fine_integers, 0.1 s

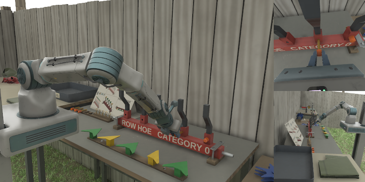R 537 -377 102, 71 0 -71, 0 -100 -1, 16. Base. Camera -414 -930 552, 75 63 -22, 65 -76 2
53750,-37740,10191,-29002,52,-11965,1623,0,0,0

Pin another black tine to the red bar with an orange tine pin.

54195,-37801,10179,-29004,61,-11965,24,-2,0,-1
